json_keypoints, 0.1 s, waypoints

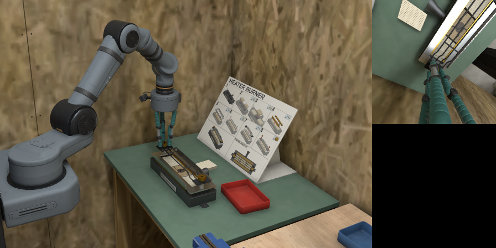R 560 228 103, 0 0 -100, -22 -97 0, 24. Base. Camera -110 -1090 826, 46 79 -40, 87 -49 3
{"arm": {"points": [559.2, 227.6, 222.6, 564.7, 249.2, 102.6, 554.8, 206.0, 102.6]}, "base": [0.0, 0.0, 0.000]}

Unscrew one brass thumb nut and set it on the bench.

{"arm": {"points": [560.0, 228.8, 222.3, 548.1, 242.3, 102.3, 572.4, 216.2, 102.3]}, "base": [-0.1, 0.3, 0.000]}
